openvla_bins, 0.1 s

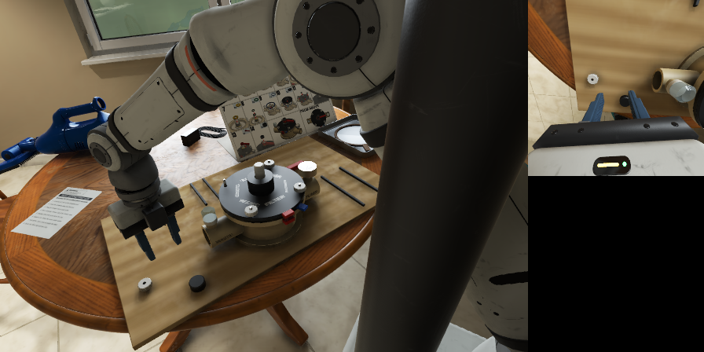R -194 133 587, 10 82 57, 75 -44 50, 44. Base. Camera 529, -10 -81 -57

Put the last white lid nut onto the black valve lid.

121 135 129 127 116 120 103 128 128 128
